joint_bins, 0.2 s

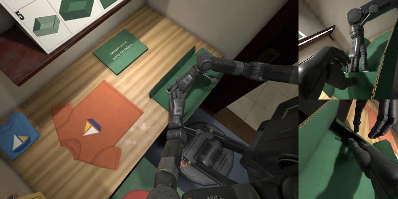R joints 31 20 -41 91 58 -73 -43, 429 -36 -11, 2 -1 -100, 16 99 0, 30, tips 55 104 74, 27 144 97, 4 154 101, -18 145 98, -40 123 85. L joints 76 49 -123 111 -76 -29 144, 414 56 65, 37 -53 -77, -44 63 -64, 40, tips 15 -20 125, 21 -75 126, 4 -76 125, -13 -76 122, -27 -77 110. Torso joints 323. Base. Camera 368 413 857, 19 -31 -93, -76 -64 6

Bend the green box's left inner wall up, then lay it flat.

128 128 128 128 128 128 128 41 128 128 128 128 128 128 128 128 128 128 128 128 128 128 128 126 127 128 127 128 127 127 111 128 128 128 128 128 128 128 128 128 128 128 128 128 128 128 128 128 128 128
